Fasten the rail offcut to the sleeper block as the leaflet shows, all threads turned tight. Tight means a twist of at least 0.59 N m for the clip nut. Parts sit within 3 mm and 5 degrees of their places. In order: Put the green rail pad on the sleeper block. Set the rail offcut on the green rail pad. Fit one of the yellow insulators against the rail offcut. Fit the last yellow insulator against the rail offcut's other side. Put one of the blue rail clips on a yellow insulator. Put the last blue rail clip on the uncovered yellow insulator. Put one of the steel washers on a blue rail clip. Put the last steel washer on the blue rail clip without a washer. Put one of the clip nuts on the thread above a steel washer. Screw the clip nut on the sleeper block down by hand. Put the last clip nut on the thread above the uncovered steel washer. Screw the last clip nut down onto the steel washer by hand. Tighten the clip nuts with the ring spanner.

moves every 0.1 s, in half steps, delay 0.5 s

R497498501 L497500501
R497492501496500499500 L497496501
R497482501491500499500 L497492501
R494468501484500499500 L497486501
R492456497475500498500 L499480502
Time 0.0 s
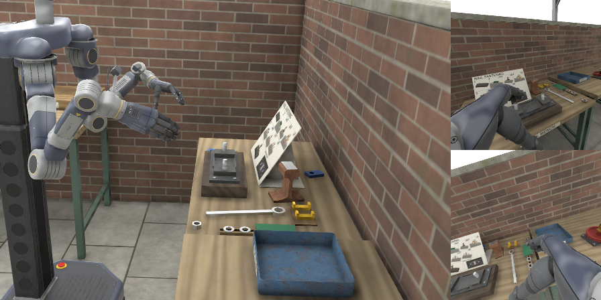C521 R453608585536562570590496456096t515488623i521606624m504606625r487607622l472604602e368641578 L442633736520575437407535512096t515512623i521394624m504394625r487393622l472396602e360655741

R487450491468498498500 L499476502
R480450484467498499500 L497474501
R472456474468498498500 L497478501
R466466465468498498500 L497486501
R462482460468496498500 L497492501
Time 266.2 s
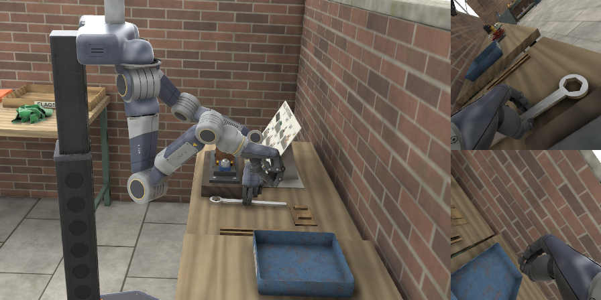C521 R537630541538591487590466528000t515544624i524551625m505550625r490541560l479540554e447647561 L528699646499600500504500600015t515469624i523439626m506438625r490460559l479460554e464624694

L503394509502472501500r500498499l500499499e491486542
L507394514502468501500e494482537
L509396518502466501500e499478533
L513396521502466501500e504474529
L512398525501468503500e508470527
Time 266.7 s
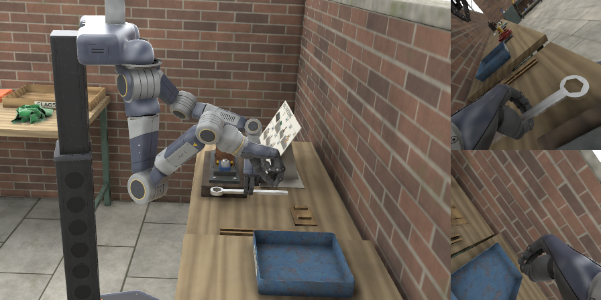C521 R537630541538591487590466528000t515544624i524551625m505550625r490541560l479540554e447647561 L529686646500600501496499600015t515469624i524439625m506438625r490458557l478459552e462623701

L515400532502468501500e511466527
L516402537502466501500e512464525
L516404540503466502500e513460523
L518406546503466502500e513454523
R497498501 L516410552503468499500e510454524
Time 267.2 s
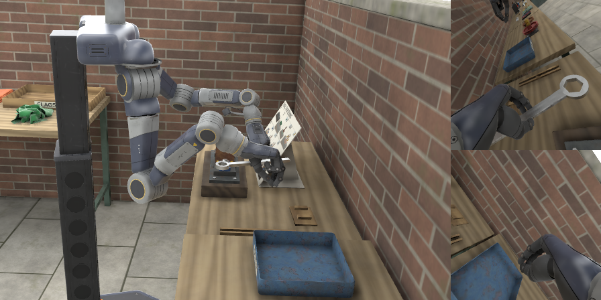C521 R537630541538591487590466528000t515544624i524551625m505550625r490541560l479540554e447647561 L532655652498600502464497593015t515469624i524439625m506438625r490457556l478458551e460617713

L514414558503468499500e506456523
L512418564503466499500e506454523
L511422570503466499500e500456524
L507428575504468501500e498456525
L500436579504468501500e492460526
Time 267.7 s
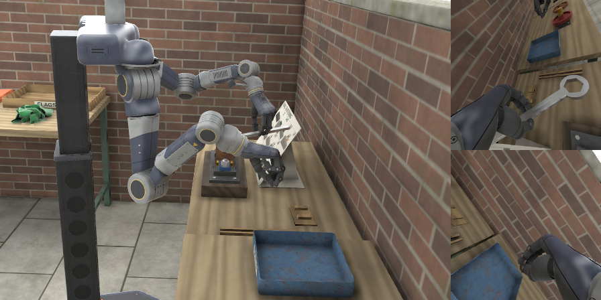C521 R537630541538591487590466528000t515544624i524551625m505550625r490541560l479540554e447647561 L537632663496600504438495578015t515469624i524439625m506438625r490457556l478458551e463608718

L493442585504466501500e484468528
L486452589503466499500e477474530
L477462591503468499500e468480534
L467474591504468501500
L459484590504468501500
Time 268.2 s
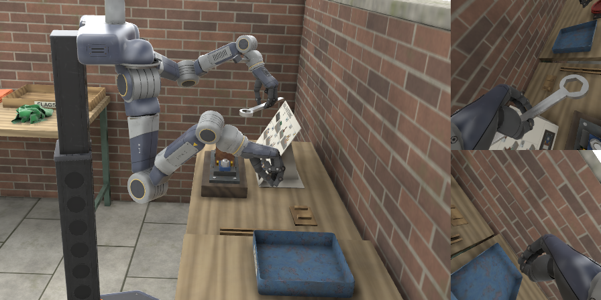C521 R537630541538591487590466528000t515544624i524551625m505550625r490541560l479540554e447647561 L540611682495600505417493555015t515469624i524439625m506438625r490457556l478458551e463596726

L449498586504468501500
L442508582506468499500e439516529
L437518576506466499500e434524526
L433528568504466501500e432530519
L431538560504468501500e429538512
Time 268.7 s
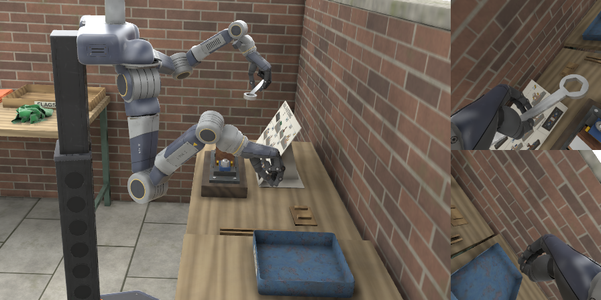C521 R537630541538591487590466528000t515544624i524551625m505550625r490541560l479540554e447647561 L535602707493600506404492526015t515469624i524439625m506438625r490457556l478458551e455591734

L432544555506468499500e429542505
L432550548506468499500e430548496
L433556542504468501500e433550489
L435564536504468501500e434552480
L437570532506468499500e435556471
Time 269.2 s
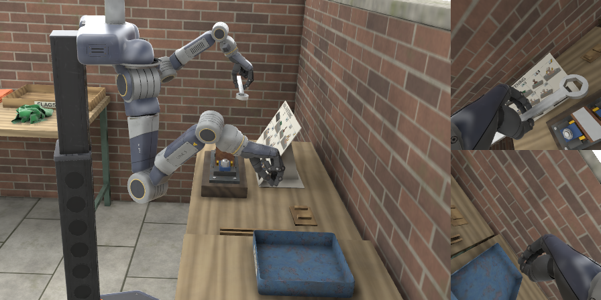C521 R537630541538591487590466528000t515544624i524551625m505550625r490541560l479540554e447647561 L518608729491599508401492493015t515469624i524439625m506438625r490457556l478458551e437597742

L443574527506468499500e441556463
L449580521506466499500e448556455
L457584517506466499500e455556448
L463588511506468499500e463554444
L474584507507472500500e475546447
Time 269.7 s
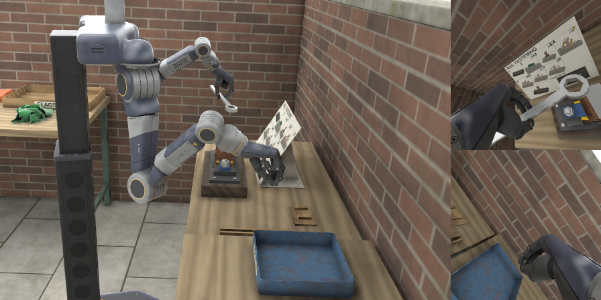C521 R537630541538591487590466528000t515544624i524551625m505550625r490541560l479540554e447647561 L500625742490599509407494463015t515469624i524439625m506438625r490457556l478458551e417611739

L483572503506476499500e486538452
L490548501503482499500e495524468
L494526498503490499500e500512486
L498508499e501504496
L498500499500498500500e503500499
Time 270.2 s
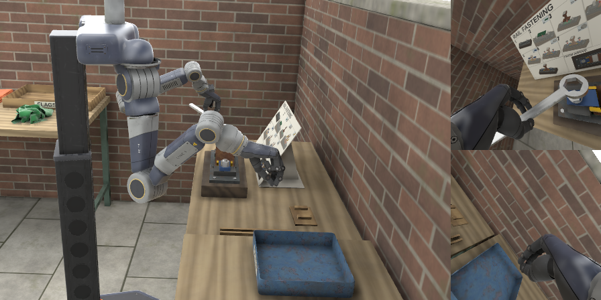C521 R537630541538591487590466528000t515544624i524551625m505550625r490541560l479540554e447647561 L487652748488599511425498434015t515469624i524439625m506438625r490457556l478458551e401630723

Le503498502
hold
hold
hold
hold
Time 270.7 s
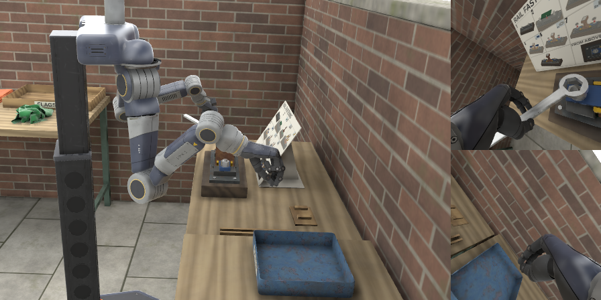C521 R537630541538591487590466528000t515544624i524551625m505550625r490541560l479540554e447647561 L486660748487599511432500427015t515469624i524439625m506438625r490457556l478458551e400634717

hold
hold
L498494496t501481494i499509497
hold
hold
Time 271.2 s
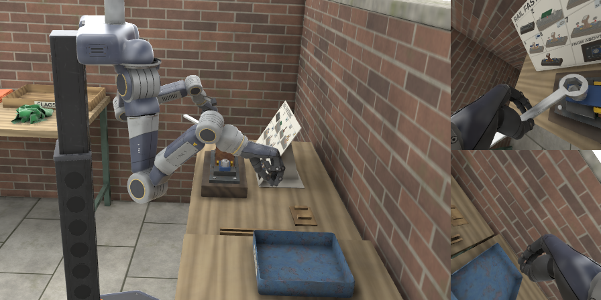C521 R537630541538591487590466528000t515544624i524551625m505550625r490541560l479540554e447647561 L486660748487599511432499427015t515469624i524439625m506439625r490457556l478458551e400634717

hold
L498502496502500501500
L498508496504500501500
L498510496
L497512498
L498514499
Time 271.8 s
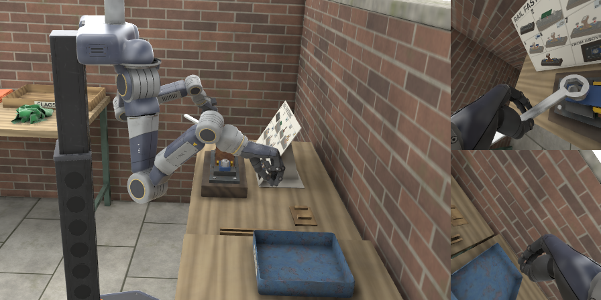C521 R537630541538591487590466528000t515544624i524551625m505550625r490541560l479540554e447647561 L486660748487599511432499427015t515468624i524439625m506438625r490457556l478458551e400634717

L498512499
L494506501
L492500504
L491504506494500494500
L489514505489500488500
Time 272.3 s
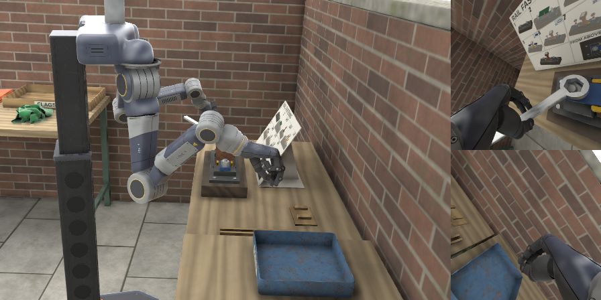C521 R537630541538591487590466528000t515544624i524551625m505550625r490541560l479540554e447647561 L486663748487598513432501427015t515468624i524439625m506438625r490457556l478458551e399635715

L491518503487500487500
L493518503487500487500e482506480
L496516502489500488500e484504484
L497512501492500490500e489504488
L501498496500500500500
